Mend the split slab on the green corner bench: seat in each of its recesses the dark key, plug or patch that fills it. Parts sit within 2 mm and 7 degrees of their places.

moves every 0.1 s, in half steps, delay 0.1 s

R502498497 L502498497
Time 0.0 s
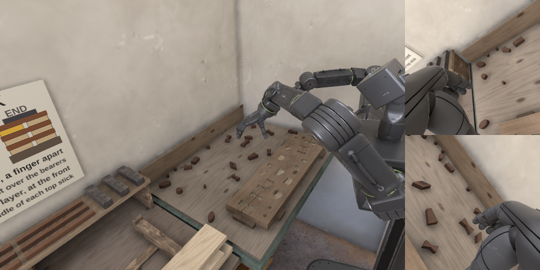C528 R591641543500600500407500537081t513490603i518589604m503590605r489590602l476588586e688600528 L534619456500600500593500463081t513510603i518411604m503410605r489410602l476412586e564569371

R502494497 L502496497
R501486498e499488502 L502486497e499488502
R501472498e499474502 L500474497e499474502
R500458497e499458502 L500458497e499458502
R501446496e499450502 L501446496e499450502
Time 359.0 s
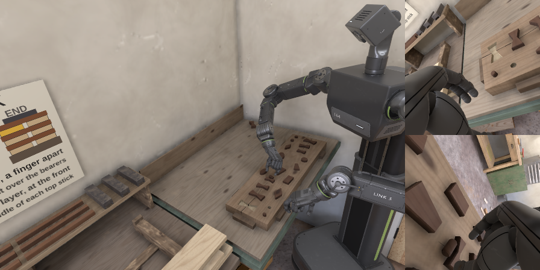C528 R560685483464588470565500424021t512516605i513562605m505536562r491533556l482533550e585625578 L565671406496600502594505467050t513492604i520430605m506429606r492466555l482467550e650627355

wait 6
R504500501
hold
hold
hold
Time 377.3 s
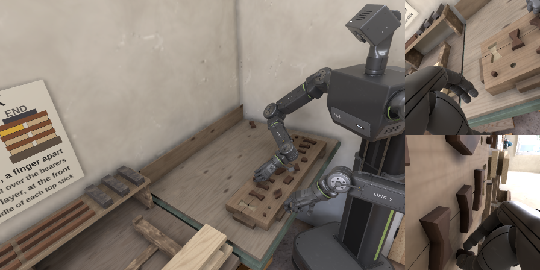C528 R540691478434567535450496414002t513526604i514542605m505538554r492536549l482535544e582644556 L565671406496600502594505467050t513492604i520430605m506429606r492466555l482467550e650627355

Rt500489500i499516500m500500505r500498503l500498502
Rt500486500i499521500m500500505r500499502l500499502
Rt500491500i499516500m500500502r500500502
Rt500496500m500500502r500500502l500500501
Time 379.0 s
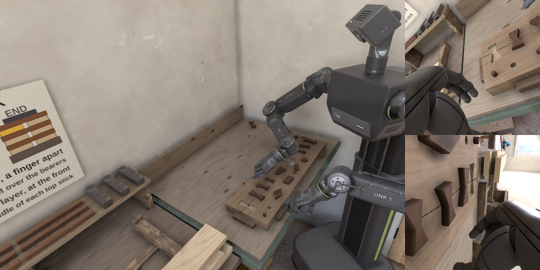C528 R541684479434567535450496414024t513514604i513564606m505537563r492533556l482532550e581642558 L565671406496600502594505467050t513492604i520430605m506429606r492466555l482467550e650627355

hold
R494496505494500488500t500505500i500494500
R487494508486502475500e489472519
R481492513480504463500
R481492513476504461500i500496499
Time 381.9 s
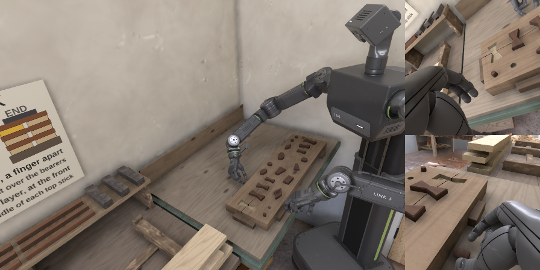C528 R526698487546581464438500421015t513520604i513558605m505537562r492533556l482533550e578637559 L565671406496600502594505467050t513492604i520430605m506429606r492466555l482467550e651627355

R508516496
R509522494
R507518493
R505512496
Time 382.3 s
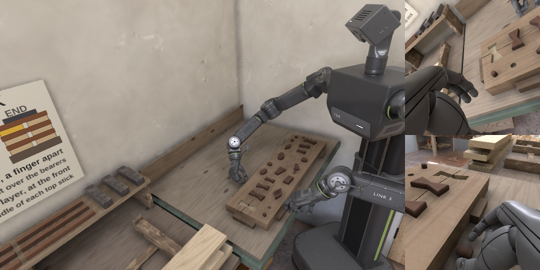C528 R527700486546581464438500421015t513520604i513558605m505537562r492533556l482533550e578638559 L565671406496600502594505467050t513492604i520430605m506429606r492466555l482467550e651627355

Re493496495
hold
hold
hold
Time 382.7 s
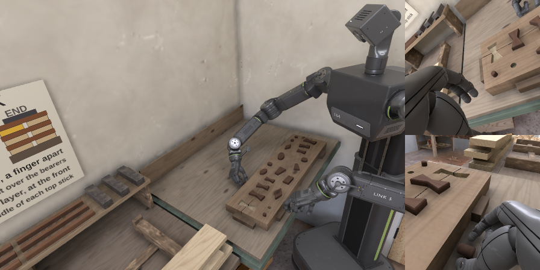C528 R528702486546581464438500421015t513520604i513558605m505537562r492533556l482533550e578638558 L565671406496600502594505467050t513492604i520430605m506429606r492466555l482467550e651627355

hold
Rt500505500i500497500
R502500501
Ri500497500
Rt500504500i500497500
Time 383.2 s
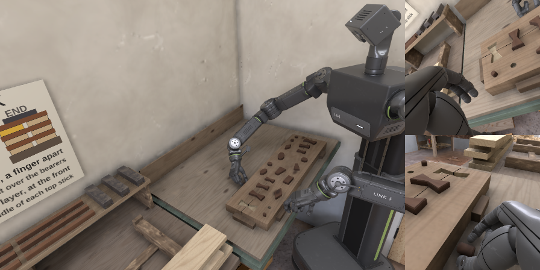C528 R528702486546581464438500421010t513524604i513556605m505537562r492533556l482533550e577638558 L565671406496600502594505467050t513492604i520430605m506429606r492466555l482467550e651627355

Rt500503500i500497500
Rt500503500i500497500
Rt500503500i500497500
Rt500504500i500497500
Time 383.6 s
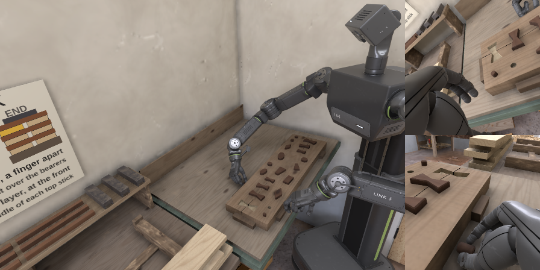C528 R528702486546581464438500421005t513527604i513553605m505537562r492533556l482533550e577638558 L565671406496600502594505467050t513492604i520430605m506429606r492466555l482467550e651627355

Ri500496500
Rt500501500i500499500
Rt500505498i501495498m500500499r500501499l500500499
Rt500506498i501493498m500500497r500500497l501500498
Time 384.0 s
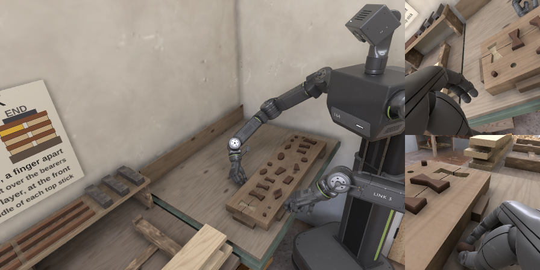C528 R528702486546581464438500421003t513528605i513552606m505537562r492533556l482533550e577638558 L565671406496600502594505467050t513492604i520430605m506429606r492466555l482467550e651627355

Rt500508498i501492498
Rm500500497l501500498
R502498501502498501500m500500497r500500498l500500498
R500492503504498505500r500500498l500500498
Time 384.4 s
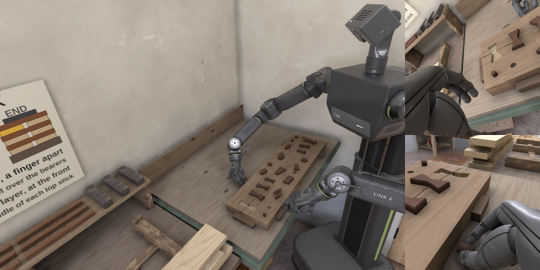C528 R528702486546581464438500421002t513529604i513551605m505537559r492533553l483533548e577638558 L565671406496600502594505467050t513492604i520430605m506429606r492466555l482467550e651627355

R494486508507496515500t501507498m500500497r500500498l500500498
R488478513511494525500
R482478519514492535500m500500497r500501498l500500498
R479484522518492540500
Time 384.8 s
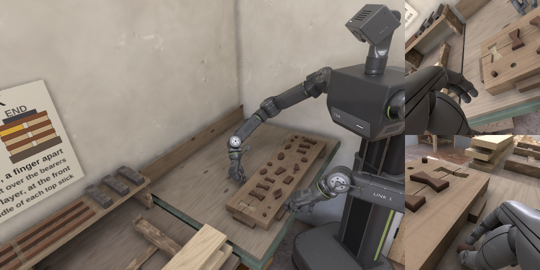C528 R526700488539587469441498420002t513529604i513551605m506537556r492533551l482533546e577636560 L565671406496600502594505467050t513492604i520430605m506429606r492466555l482467550e651627355

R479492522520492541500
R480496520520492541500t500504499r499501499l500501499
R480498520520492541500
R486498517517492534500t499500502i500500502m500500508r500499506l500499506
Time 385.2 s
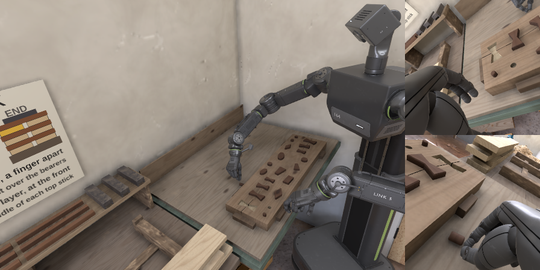C528 R521699492518596481445494416000t513535603i514545604m506537554r492535549l482534544e577632564 L565671406496600502594505467050t513492604i520430605m506429606r492466555l482467550e651627355

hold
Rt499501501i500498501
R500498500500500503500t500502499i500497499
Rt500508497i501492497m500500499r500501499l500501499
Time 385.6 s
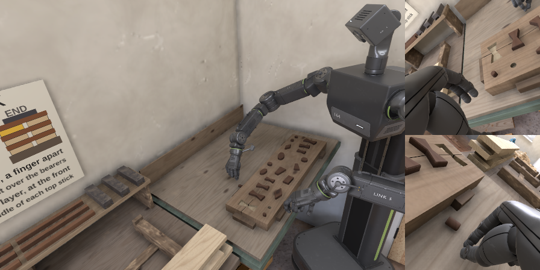C528 R519699494507599487449493415000t513535605i514546606m506537562r492533555l482532550e578630566 L565671406496600502594505467050t513492604i520430605m506429606r492466555l482467550e651627355

Rt501509497i502491497m500500497r500500497l501500498
Rt501505499i501495499l501500498
R503496500500500497500t501503499i501497499
R502490497497500490500t500497500i499502500m500500501r500500501
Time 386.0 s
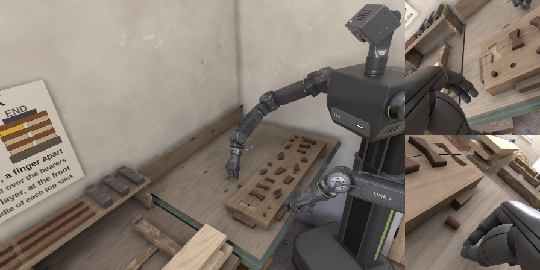C528 R519699494507599487448492415000t512536604i514544606m506537560r492534553l482533548e578630566 L565671406496600502594505467050t513492604i520430605m506429606r492466555l482467550e651627355

R501488488492498480500t500489500i499510500m500500503l500500501
R502490477490498469500t500487500i498512500
R504494466488498462500r500500502
R504496456487498459500l500500501
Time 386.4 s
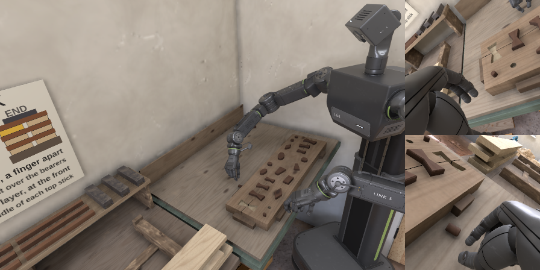C528 R520697491519597483448495414007t513526605i513553606m506537562r492534554l482533549e576631564 L565671406496600502594505467050t513492604i520430605m506429606r492466555l482467550e651627355

R506498457486498458500l500500501
R503502461487496459500
R503508472488498465500t500499500
R502518484493498475500
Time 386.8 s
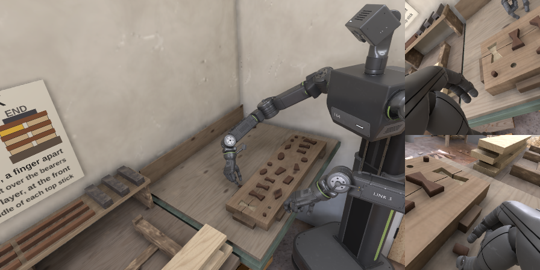C528 R521697484542588477449501414012t513522604i512556606m506537562r492533555l482533550e572634553 L565671406496600502594505467050t513492604i520430605m506429606r492466555l482467550e651627355

R503520495495500487500
hold
R504506501
hold
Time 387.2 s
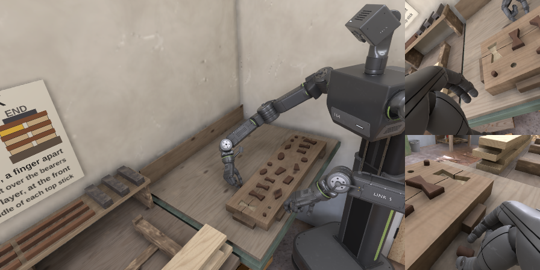C528 R521700482550583474450503413012t513522604i512556606m506537562r492533555l482533550e571636546 L565671406496600502594505467050t513492604i520430605m506429606r492466555l482467550e651627355

R502500501
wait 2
R502504501500498500500
R502510501503498500500
R502512501
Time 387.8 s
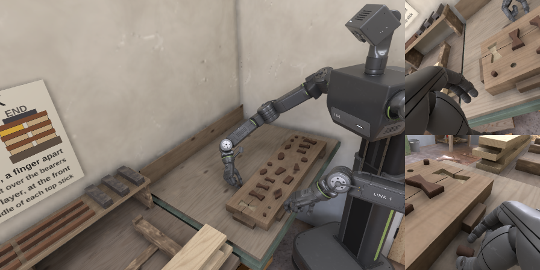C528 R521700483550583474450503413012t513522604i512556606m506537562r492533555l482533550e571637545 L565671406496600502594505467050t513492604i520430605m506429606r492466555l482467550e651627355

R502508501
R502504501
Ri500501500
hold
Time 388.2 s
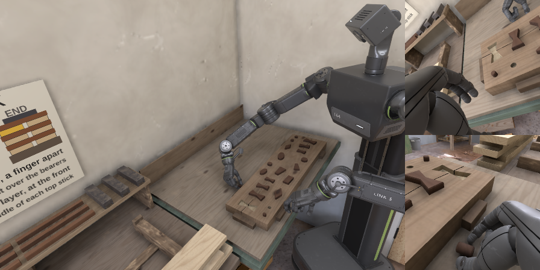C528 R521702483550583475451504413012t513522604i513556605m506537562r492533555l482533550e570637543 L565671406496600502594505467050t513492604i520430605m506429606r492466555l482467550e651627355

Ri500502500
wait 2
R506500502496500502500
R506500502492500504500i499502500
R506500502492500504500
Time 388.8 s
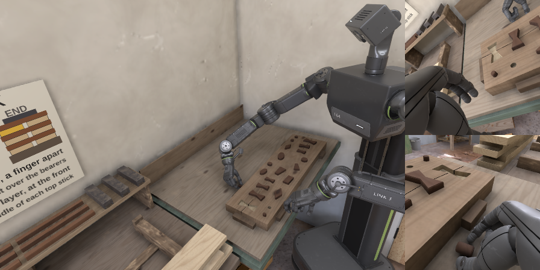C528 R521702483550583475451503413012t513522604i513556605m506537562r492533555l482533550e571637543 L565671406496600502594505467050t513492604i520430605m506429606r492466555l482467550e651627355

Ri499502500
Ri500501500
Ri500499500
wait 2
Ri501499500
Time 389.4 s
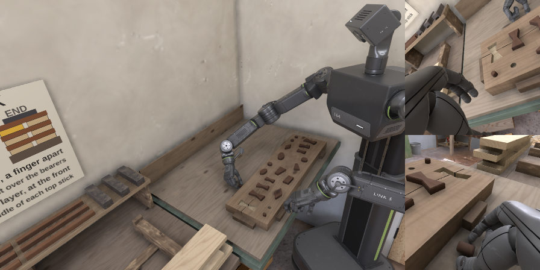C528 R521702483548583472451500413012t513522604i513557605m506537562r492533555l482533550e571638545 L565671406496600502594505467050t513492604i520430605m506429606r492466555l482467550e651627355

hold
Ri501499500
hold
Ri501499500
Ri501499500
hold
Ri501499500
hold
Ri501499500
hold
Ri501499500
hold
Ri501499500
R503498500t500501500i497502500
Rt500506499i497497499m500500499r500500499
R503496500t500510498i498493498m500500497r500500498l500500498
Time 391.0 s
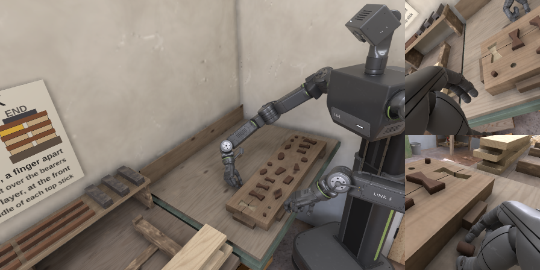C528 R521702483548583472451500413011t513522604i516554605m506537562r492533555l482533550e571638545 L565671406496600502594505467050t513492604i520430605m506429606r492466555l482467550e651627355

Rt500512497i500490497r500500497l501500498
Rt501509498i501492498m500500497
Rt501506498i501494498m500500497r500500498l501500498
Rr500500498l500500498
Ri501494498m500500497r500500498
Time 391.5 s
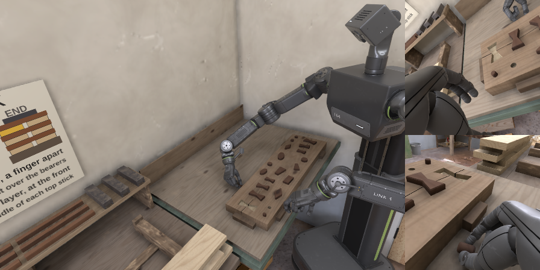C528 R521702483548583472451500413002t513529603i514550604m506537558r492533552l483533547e572638545 L565671406496600502594505467050t513492604i520430605m506429606r492466555l482467550e651627355

Rt500505499i500495499r500500498l500500498
Rt500506499i500494499m500500498r500500498
Rt501507498i501493498m500500498r500500498l500501498
R502500501t501506499i501494499m500500498
R502502501t501504499i501496499r499501499
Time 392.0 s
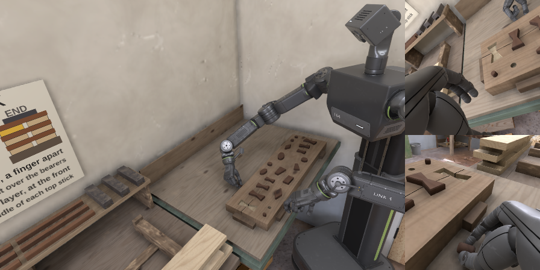C528 R521702483548583472451500413003t513528604i513550605m506537555r492533550l483533545e572638545 L565671406496600502594505467050t513492604i520430605m506429606r492466555l482467550e651627355

R502504501t500503499i500497499l500501500
Rt500501500i500498499m500500502r499502501
Rt499501500i500499500m500500503r500501502l500500502
Rt499500500m500500504
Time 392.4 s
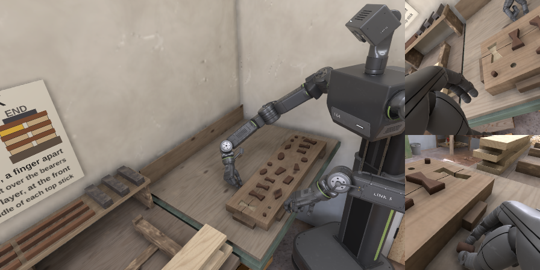C528 R521702483548583472451500413003t513528604i513551605m506537554r492534549l482534544e571638544 L565671406496600502594505467050t513492604i520430605m506429606r492466555l482467550e651627355

Ri500499500r500500502l500499502
Rt499499500i499500500m499500503r500500502l500499502
Rr500499503
Rm500500502l501500502
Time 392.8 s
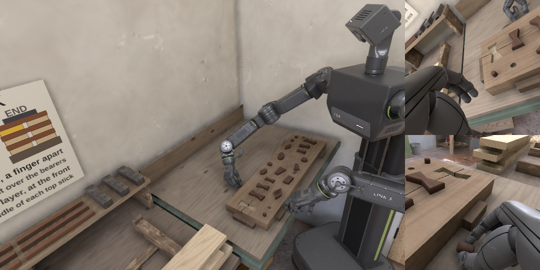C528 R521702483548583472451500413004t514527604i513551605m506537558r492535551l482534546e571638544 L565671406496600502594505467050t513492604i520430605m506429606r492466555l482467550e651627355

Rt499504499i501496499r500500501
Rt499505499m500500499r500501499l500501499
Ri501495498m500500498r500500498
Rm500500497r500500498l500500498
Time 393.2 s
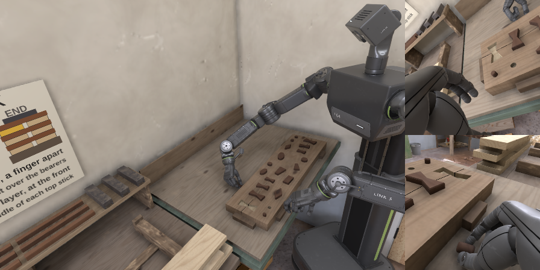C528 R521702483548583472451500413004t514527604i513551605m506537559r492534553l482533548e571638544 L565671406496600502594505467050t513492604i520430605m506429606r492466555l482467550e651627355

Rr500500498l500500498
R503502500m500500498
Rr500501498
hold
hold
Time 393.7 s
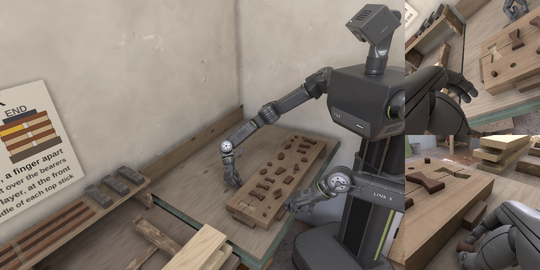C528 R521702483548583472451500413003t514527604i513550604m506537556r492535550l482534545e571638544 L565671406496600502594505467050t513492604i520430605m506429606r492466555l482467550e651627355

R502496501499498504500
R499490504501498508500t498504499i500497499
R492484511508496520500r500500501
R487480518512496531500t499503499m500500501
R484482523514496539500l501500501
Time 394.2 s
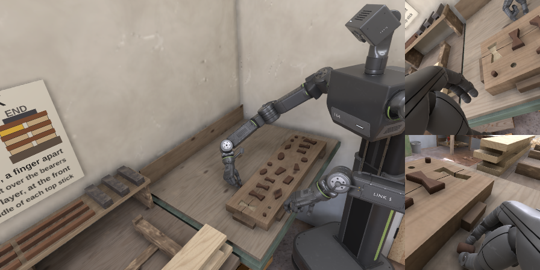C528 R520701483545585474452499412004t512527604i513550604m506537556r492535549l482534545e572637546 L564671406496600502594505467050t513492604i520430605m506429606r492466555l482467550e651627355

R482486522514494542500t501503499e503476544
R482492522514494542500
R483494520517494542500
R483498520517494542500
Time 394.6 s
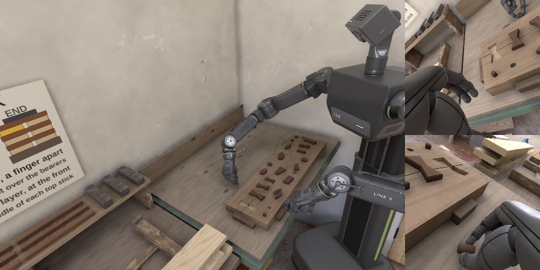C528 R517699487527595482454496411004t512527604i513550604m506537557r492535550l482534546e572634554 L565671406496600502594505467050t513492604i520430605m506429606r492466555l482467550e651627355

R484498518517494542500
R484498518516494543500
R486498520516494543500
R487498518516494543500
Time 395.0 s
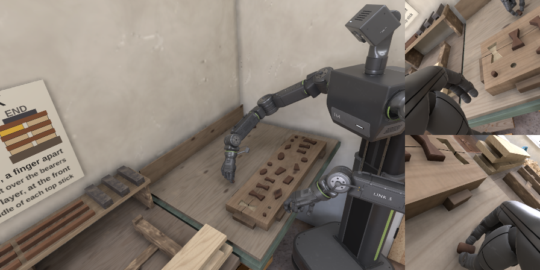C528 R513699490504600492459494409004t512527604i513550604m506537557r492535550l482534546e574631560 L565671406496600502594505467050t513492604i520430605m506429606r492466555l482467550e651627355

R487500518515494540500
R488500516515494540500
R488502516517494542500
R490500515516494543500
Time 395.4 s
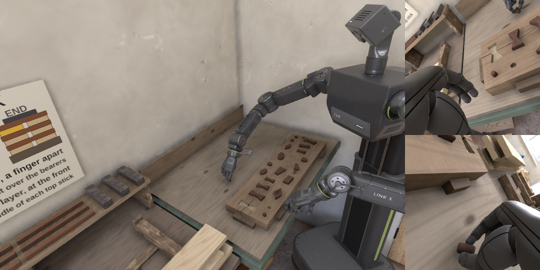C528 R509699494479598501464494407004t512527604i513550604m506537557r492535550l482534546e575630563 L565671406496600502594505467050t513492604i520430605m506429606r492466555l482467550e651627355

R491502513516494543500
R492500511516494543500
R492502514516496543500
R493502513516496543500
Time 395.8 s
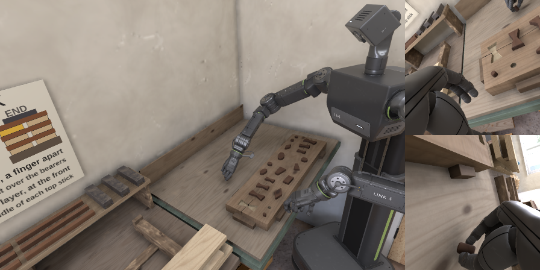C528 R506699496453588510469494405004t512527604i513550604m506537557r492535550l482534546e579633565 L565671406496600502594505467050t513492604i520430605m506429606r492466555l482467550e651627355

R493504513516494543500
R493504510519494543500
R496504509517494542500
R498504506514496535500
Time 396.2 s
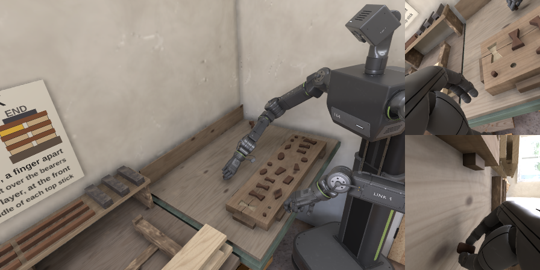C528 R504700498435575515473495404004t512527604i513550604m506537557r492535550l482534546e586641565 L565671406496600502594505467050t513492604i520430605m506429606r492466555l482467550e651627355

R501502506510498524500
R500500503505500513500
R502500501503500507500
R502500501
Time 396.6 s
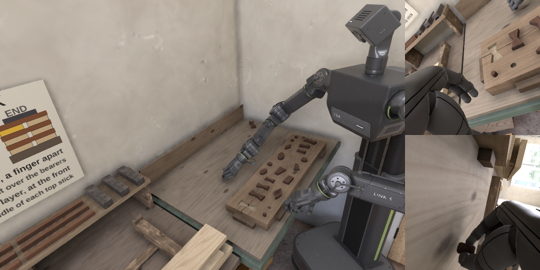C528 R503700500422560519476498403004t512527604i513550604m506537557r492535550l482534546e592648564 L565671406496600502594505467050t513492604i520430605m506429606r492466555l482467550e650627355

hold
Rt501504500i500498500
hold
R503500500
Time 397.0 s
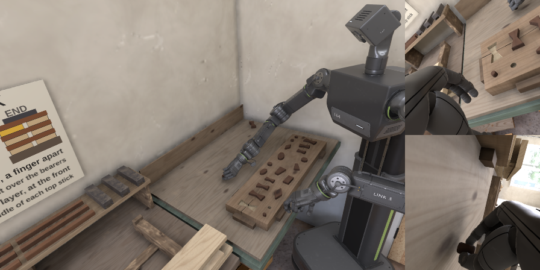C528 R503700500421559519476499403004t512527604i513551605m506537557r492535550l482534546e592648564 L565671406496600502594505467050t513492604i520430605m506429606r492466555l482467550e650627355

R503504500i501496499
R503508500
R502508501
hold
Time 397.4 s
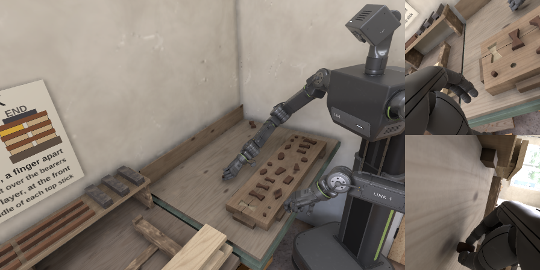C528 R503700500421559519476499403003t513528605i513551605m506537557r492535550l482534546e593649563 L565671406496600502594505467050t513492604i520430605m506429606r492466555l482467550e650627355

hold
hold
hold
Rt500501500i500499500
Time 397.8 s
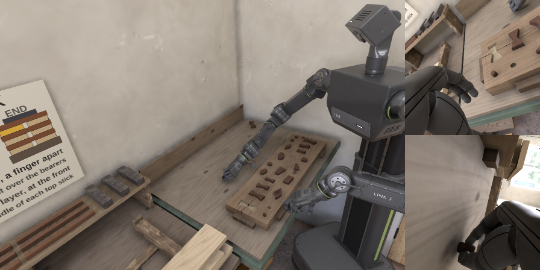C528 R503701500421558519476499403003t513528605i514551605m506537557r492535550l482534546e593649563 L565671406496600502594505467050t513492604i520430605m506429606r492466555l482467550e650627355

Rt500499500i500501500
Rt500498500i500502500
Rt500498500i500502500
Rt500497500i500503500
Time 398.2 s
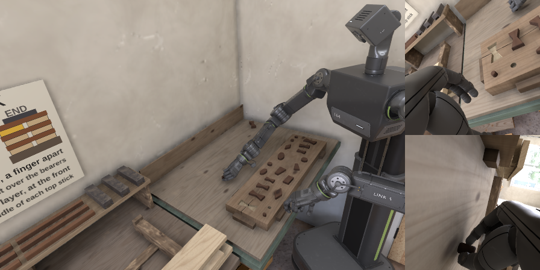C528 R503701500421559519476499403006t512526605i514553605m506537557r492535550l482534546e593649563 L565671406496600502594505467050t513492604i520430605m506429606r492466555l482467550e650627355

Rt500493500i499507500m500500502r500500501l500500501
Rt500491500i499508500r500500502l500499502
Rr500500502l500499503
Rm500500502
Rm500500504r500500502
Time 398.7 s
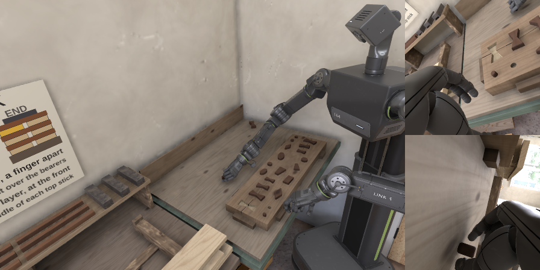C528 R503701500421559519476499403018t512518605i513560605m506537559r492535552l482533548e593649563 L565671406496600502594505467050t513492604i520430605m506429606r492466555l482467550e650627355

Rl500500501
Rl500500501
Rr500499501
hold
hold
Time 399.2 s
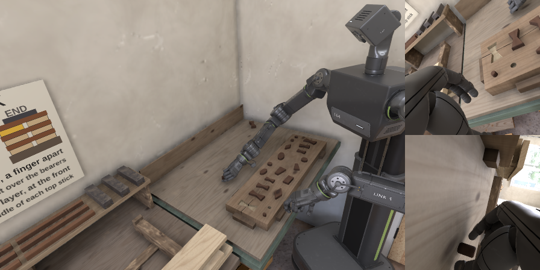C528 R503701500421559519476499403020t512517605i513562605m506537562r492534555l482533550e593649563 L565671406496600502594505467050t513492604i520430605m506429606r492466555l482467550e650627355

R502492501r500499501
R500484500498500499500
R500474500496502492500
R500466500491504481500
R499466502488506469500
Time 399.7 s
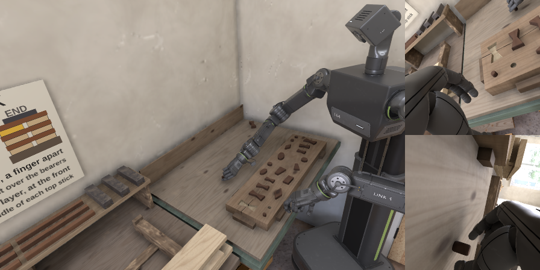C528 R503699499423561519475498403020t512517605i513562605m506537562r492533555l482533550e592647564 L565671406496600502594505467050t513492604i520430605m506429606r492466555l482467550e650627355

R498470503483506461500
R497478505483506458500
R497482505481506457500
R497488505481508457500
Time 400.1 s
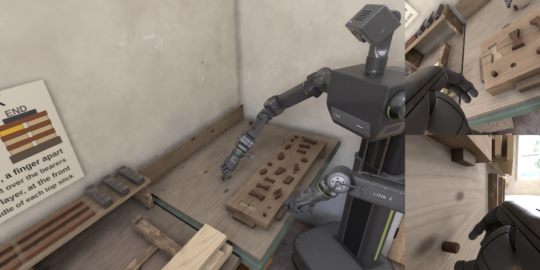C528 R503695500438577515471495404020t512517605i513562605m506537562r492533555l482533550e584638567 L565671406496600502594505467050t513492604i520430605m506429606r492466555l482467550e650627355

R497490505481508457500
R498494503483508456500e458446490
R498494503483508456500
R495494504481508457500
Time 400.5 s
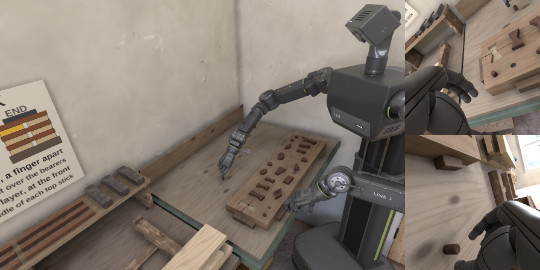C528 R503694500460591508465493407020t512517605i513562605m506537562r492533555l482533550e577628567 L565671406496600502594505467050t513492604i520430605m506429606r492466555l482467550e651627355

R496496502480508456500
R496496502480508459500
R499496502482508460500
R500496500485506470500
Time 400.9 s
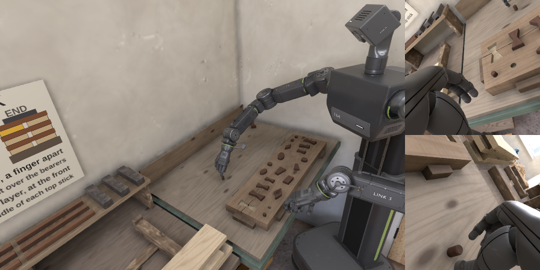C528 R502694501484599499459493409020t512517605i513562605m506537562r492533555l482533550e573625564 L565671406496600502594505467050t513492604i520430605m506429606r492466555l482467550e651627355

R500496500489504477500
hold
hold
hold
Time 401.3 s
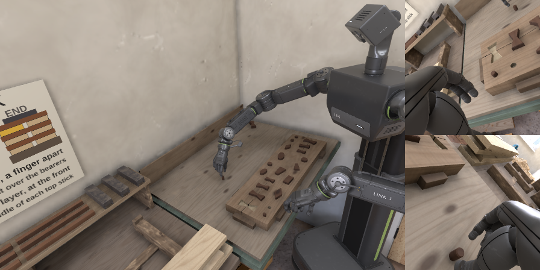C528 R503694500496600494456493411020t512517605i513562605m506537562r492533555l482533550e572626561 L565671406496600502594505467050t513492604i520430605m506429606r492466555l482467550e651627355

hold
Ri500502501
Rt500494501i501508502m499500510
Rt500484501i502517501m498512529
Rt500477499i506522499m499531540
Rt501478498i505519498m500548533
